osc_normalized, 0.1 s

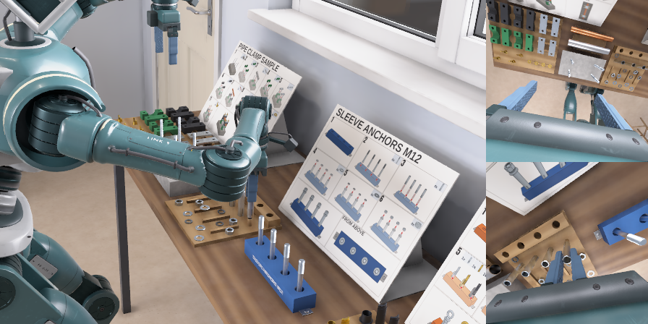R 480 -146 853, -1 0 -100, -27 -96 1, 15. L 402 253 1089, 0 0 -100, 0 -100 0, 110. Base. Camera -84 -1330 1547, 38 82 -42, 92 -40 4

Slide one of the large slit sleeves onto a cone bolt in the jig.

[-0.005, -0.057, 0.112, 0.004, 0.004, 0.007, 1.00, 0.000, 0.000, 0.000, 0.000, 0.000, 0.000, -1.00, 0.000, 0.000, 0.000]
